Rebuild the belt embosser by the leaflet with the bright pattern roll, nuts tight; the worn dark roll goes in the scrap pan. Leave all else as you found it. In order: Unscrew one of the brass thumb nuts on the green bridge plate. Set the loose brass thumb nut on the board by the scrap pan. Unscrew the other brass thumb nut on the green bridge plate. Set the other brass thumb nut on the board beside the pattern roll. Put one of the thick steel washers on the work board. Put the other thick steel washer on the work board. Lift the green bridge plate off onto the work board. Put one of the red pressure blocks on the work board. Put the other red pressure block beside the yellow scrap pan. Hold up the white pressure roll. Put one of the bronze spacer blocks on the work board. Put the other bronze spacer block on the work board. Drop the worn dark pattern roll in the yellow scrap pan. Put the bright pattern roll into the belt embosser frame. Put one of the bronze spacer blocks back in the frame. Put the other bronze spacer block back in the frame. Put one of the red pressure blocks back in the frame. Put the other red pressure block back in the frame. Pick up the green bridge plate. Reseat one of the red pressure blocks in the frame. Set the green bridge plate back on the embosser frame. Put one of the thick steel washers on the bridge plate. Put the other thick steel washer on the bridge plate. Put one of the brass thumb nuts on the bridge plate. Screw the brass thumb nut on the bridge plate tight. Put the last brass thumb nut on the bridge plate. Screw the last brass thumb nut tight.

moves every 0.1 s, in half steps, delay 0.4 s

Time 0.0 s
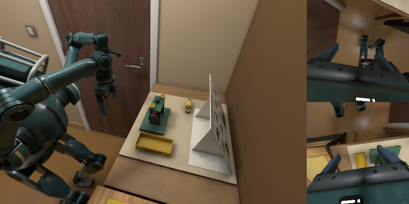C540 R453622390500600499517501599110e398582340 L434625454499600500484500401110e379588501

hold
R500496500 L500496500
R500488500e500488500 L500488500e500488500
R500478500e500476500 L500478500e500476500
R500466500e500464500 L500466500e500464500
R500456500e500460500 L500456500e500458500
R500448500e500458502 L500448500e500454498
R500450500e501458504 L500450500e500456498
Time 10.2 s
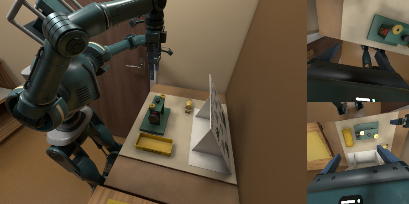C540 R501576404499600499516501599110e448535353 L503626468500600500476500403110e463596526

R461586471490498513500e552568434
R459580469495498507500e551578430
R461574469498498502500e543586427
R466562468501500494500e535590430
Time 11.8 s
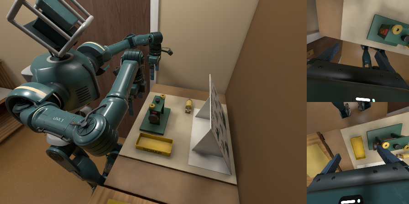C540 R484617385500600500525500597110e468582313 L503626468500600500476500403110e463595526

L564474439493426487500
L577470429490410485500e557472446
L584466421484402484500e553462442
L584464421482400484500
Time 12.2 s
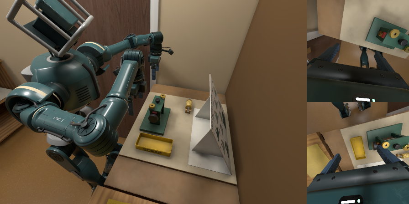C540 R484617385500600500524500597110e468582313 L507624464503600499493499400100e467595523

L584464421478400485500
L586464420474400485500
L586464420472402485500
L584464421467404486500
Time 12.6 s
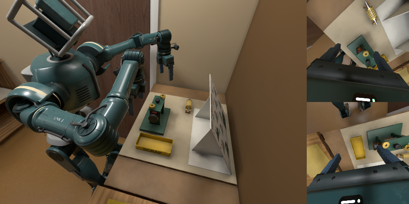C540 R484617385500600500524500597110e468582313 L524618448515599496558488419100e479589511

L584464419463404488500
L586464420461404489500
L586462420457406489500
L584462421453406488500
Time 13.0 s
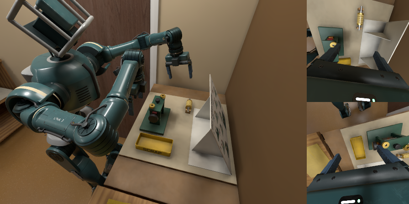C540 R484617385500600500524500597110e468582313 L542610431529595492593470481100e489585495

L584464423451410490500
L584466423449412492500
L573474432449416492500
L557490446453426492500
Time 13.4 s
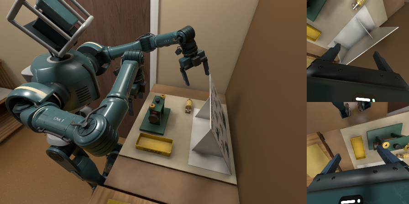C540 R484617385500600500524500597110e468582313 L560603415542590489579470553100e494581476

L540518465468454494500
L527542477
L515538490
L509520495
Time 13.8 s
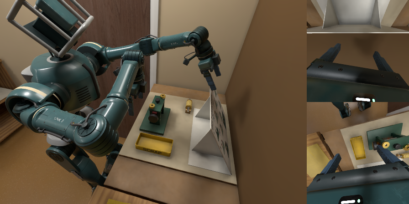C540 R484617385500600500524500597110e468582313 L575598400554583487531495595100e494578456

L502506498
hold
hold
hold
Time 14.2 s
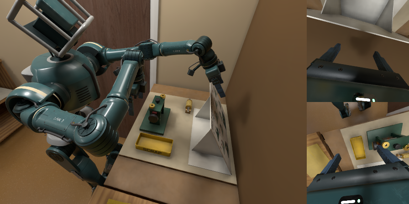C540 R484617385500600500524500597110e468582313 L579604397556582486524500597100e494582452

hold
R502502504500522500460e494476499 L486494516506508503460
R507506509500548500460e494468503 L469492537513518506460
R512508518500578500460e497470510 L450504563523532509460
R514510522500598500460 L436524577529542513460
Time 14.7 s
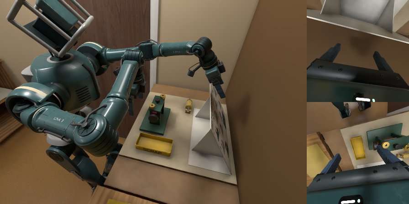C540 R484617385500600500524500597110e468582313 L579604397556582486524500597100e494582452

R515512524500610500460 L429534586530548516464
R515512524500612500462 L427534588528550515500
R514512522500612500500 L425534588528550515500
R516512522500612500500 L425534588526552517500
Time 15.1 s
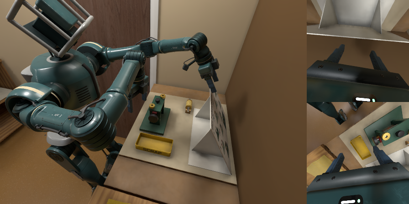C540 R486619388500600500569500572080e468576315 L569606408548587488544488589069e495583467

R515512524500612500500e501476522 L425534588524552519500
R515512524500614500500 L427534590522552519500
R515512524500614500500 L425534588520554518500
R516512522500612500500 L425534588520554520500
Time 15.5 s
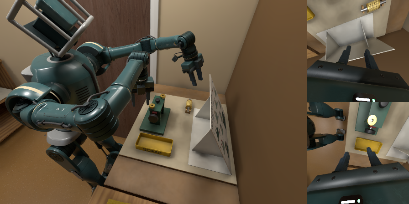C540 R489622393500600500600500499044e469573320 L554612427535593491574478564042e492587488

R516512522500612500500 L425534588518554520500
R514512522500612500500 L427532588514554520500
R515512524500612500500e498478530 L425532588512556522500
R515512524500612500500 L430532584510554521500
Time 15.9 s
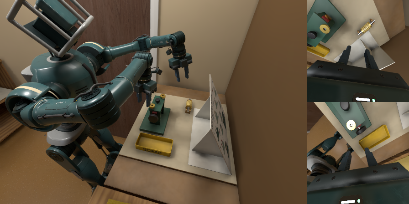C540 R492624398500600500567500426042e469569326 L538619445520598495594482528042e484591505

R515512524500614500500 L446534566506542517500
R516512522500612500500 L465534542505526511500
R516512522500612500500 L482524520503512506500
R516512522500612500500
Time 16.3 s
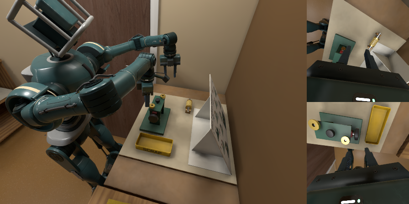C540 R496627403500600500491500400042e469565332 L523626463505600498599495488042e473594518

R516512522500612500500
R514510522500604500500
R510508515500580500500
R507506511500554500500
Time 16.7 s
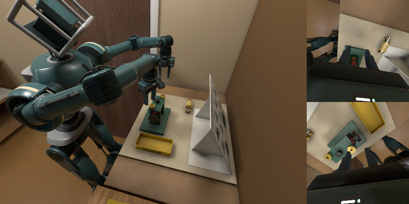C540 R499630408500600500421500439042e469561339 L518631469500600500597500476042e469596522

R503504506500530500500
R502502502500514500500
hold
R500500500
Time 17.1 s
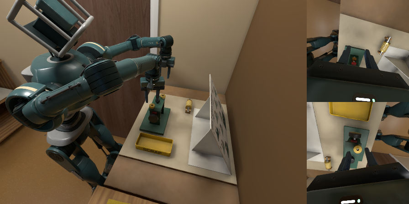C540 R501632411500600500400500494042e469559345 L518631469500600500597500476042e469596522

hold
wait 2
Re505508493
Re516534482
Re525556475
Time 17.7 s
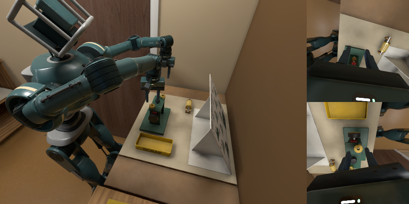C540 R501632412500600500400500501042e469559346 L518631469500600500597500476042e469596522

Re527568475
Re524570481
Re522574486
Re519576492
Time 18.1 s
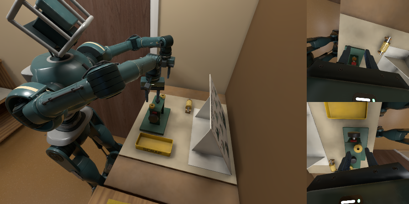C540 R501632412500600500400500500042e472565343 L518631469500600500597500476042e469596522

Re516578498
Re513578506
R500502500e507554507
hold
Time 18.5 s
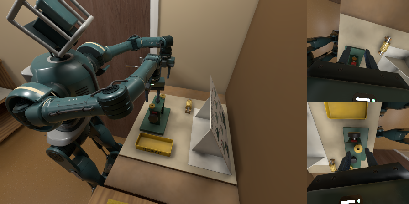C540 R501632412500600500400500501042e476581340 L518631469500600500597500476042e469596522

hold
hold
hold
R500506504
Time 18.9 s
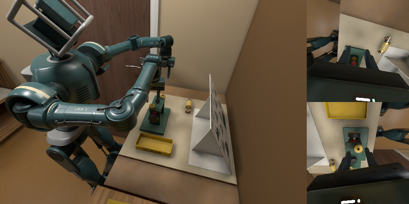C540 R501632412500600500400500501042e478592341 L518631469500600500597500476042e469596522

R499516508e500496502
R497540506e500494500
R498556502
R500544500
R500520500500500500480
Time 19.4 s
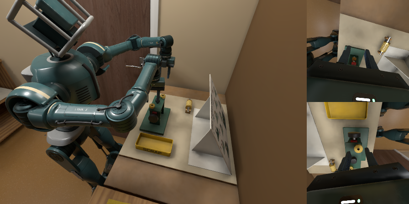C540 R501633412500600500400500500042e478592341 L518631469500600500597500476042e469596522

R500504500500500498500
hold
hold
R500500500500492500500
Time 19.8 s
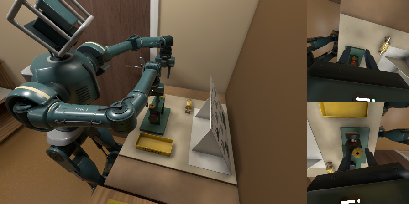C540 R501641413500600500400500501042e478593340 L518631469500600500597500476042e469596522

R500500500500452500500
R500500500500406500500
R500498500500382500500
R500498500500376500500
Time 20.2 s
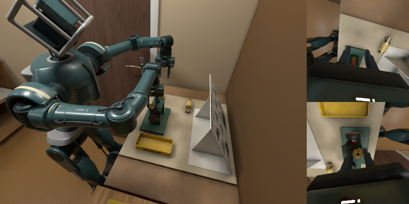C540 R501642413501600500400501500031e478593340 L518631469500600500597500476042e469596522

R500498500500376500500
R500498500500376500500
R500498500500376500500
R502498500500378500500
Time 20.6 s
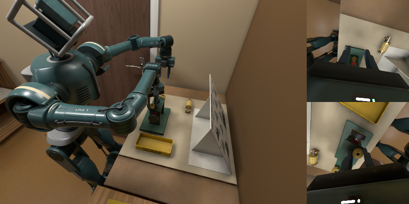C540 R501642413500600500421500438031e478594340 L518631469500600500597500476042e469596522

R502498500500378500500
R502498500500378500500
R500498502500376500500
R500498502500378500500
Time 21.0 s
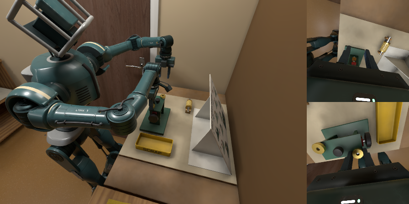C540 R501642413500600500500500400031e478594340 L518631469500600500597500476042e469596522

R500498502500376500500
R500498502500376500500
R500498502500378500500
R500498502500376500500
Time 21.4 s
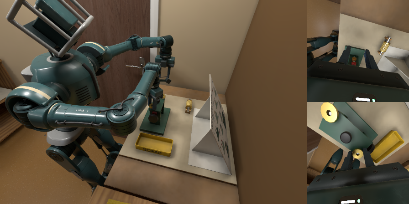C540 R501642412500600500578500437031e478594340 L518631469500600500597500476042e469596522

R500498502500376500500
R500498502500376500500
R500498502500378500500
R500498502500376500500
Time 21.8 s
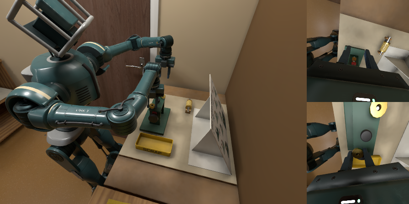C540 R501642412500600499598500521031e478595341 L518631469500600500597500476042e469596522

R500498502500378500500
R500498502500378500500
R500498500500376500500
R500498500500376500500
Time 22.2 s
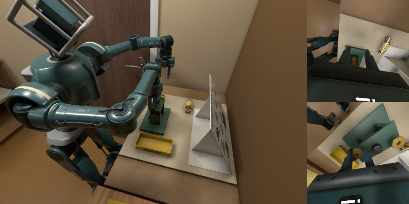C540 R501641412500600499544501590031e478595341 L518631469500600500597500476042e469596522

R500498500500378500500
R500498500500386500500
R500498500500426500500
hold
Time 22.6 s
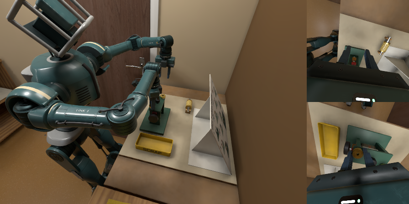C540 R501641413501600499457501590031e478595341 L518631469500600500597500476042e469596522

hold
hold
hold
hold
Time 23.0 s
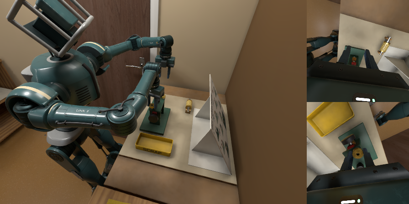C540 R501641413501600500411501545031e478595340 L518631469500600500597500476042e469596522

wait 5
R500498500500548500510
R500498500500598500500
R498498500500618500500
R498500500500620502500
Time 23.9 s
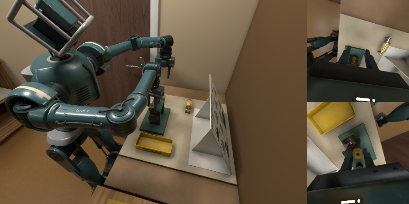C540 R501641413501600500411501545031e478595340 L518631469500600500597500476042e469596522

R500500500500622502500e500508500
R500500500500622500500
R500502500500620500500
R500502498500620500500
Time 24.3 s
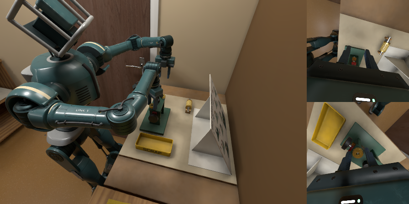C540 R501641413501600499457501590041e478594341 L518631469500600500597500476042e469596522

R500500498500622500500
R500500500500620500500
R500500500500620500500
R500500500500622500500
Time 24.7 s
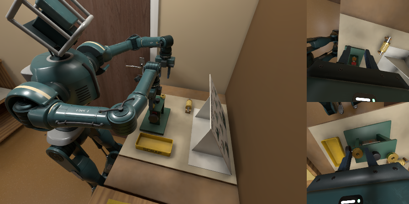C540 R501641413500600499543501590041e478595341 L518631469500600500597500476042e469596522

R500498500500622500500
R500500500500620500500
R500500500500620500500
R500500502500620500500
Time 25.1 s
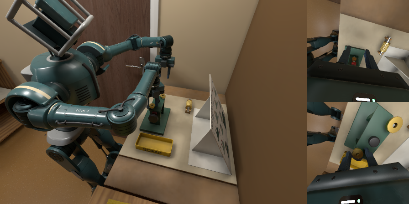C540 R501641412500600500597501524041e478595341 L518631469500600500597500476042e469596522

R500500502500620500500
R500500500500620500500
R500500500500622500500
R500500500500622500500
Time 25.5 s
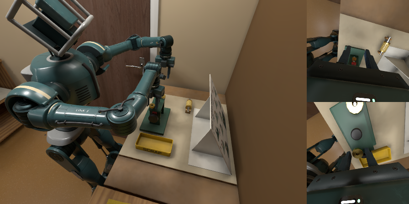C540 R501641412500600500580500440041e478595340 L518631469500600500597500476042e469596522

R500500500500620500500
R500500500500620502500
R500500500500622502500
R500500500500604500484
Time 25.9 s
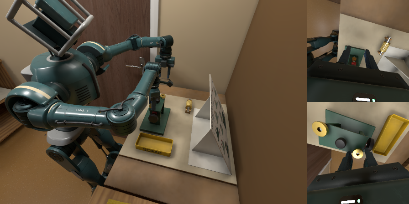C540 R501641413500600500505500400041e478594340 L518631469500600500597500476042e469596522

R500500500500524500500
R500500500500434500500
R500500500500386500500
R500500500500378500500
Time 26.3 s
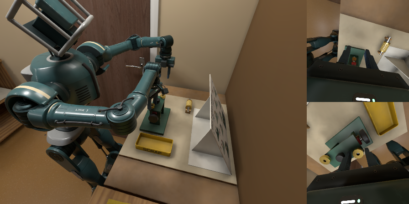C540 R501641413500600500427500432041e478593340 L518631469500600500597500476042e469596522

R500500500500378500493
R500500500500378500500
R500500500500378500500
R500500500500378500500
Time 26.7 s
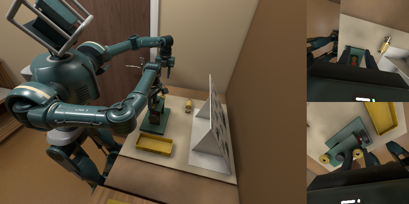C540 R501641413500600500464500407031e478594340 L518631469500600500597500476042e469596522

R500500500500378500500
R500500500502378500500
R500500500502378500500
R500500500502378500500
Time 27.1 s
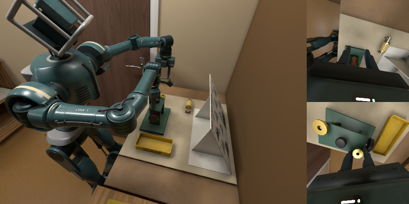C540 R501641412499600500550500413031e478594340 L518631469500600500597500476042e469596522

R500500500500378500500
R500500500500378500500
R500500500500378500500
R500500500500378500504
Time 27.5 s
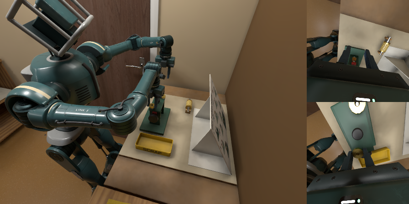C540 R501641412499600500599500485031e478594341 L518631469500600500597500476042e469596522

R500500500500378500500
R500500500500378500500
R500500500500378500500
R500500500500378500500
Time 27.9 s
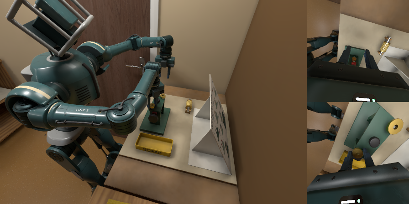C540 R501641412500600499574501567031e478594341 L518631469500600500597500476042e469596522

R500500500500378500500
R500500500500378500500
R500500500500378500500
R500500500500386500500
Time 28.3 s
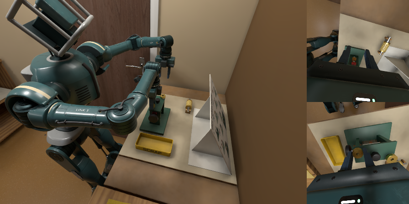C540 R501641413500600499495501600031e478594341 L518631469500600500597500476042e469596522

R500500500500428500500
R500500500500470500500
hold
hold
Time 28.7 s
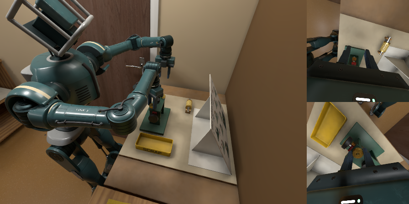C540 R501641413501600499420501559031e478594341 L518631469500600500597500476042e469596522

hold
hold
hold
R500502500
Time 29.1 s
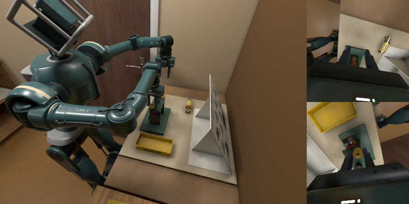C540 R501641413501600500408501540031e478594341 L518631469500600500597500476042e469596522

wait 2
R500502500500550500510
R500502500500600500500e500510500
R500502500500620500500
R500500500500620500500
R500498500500622500500
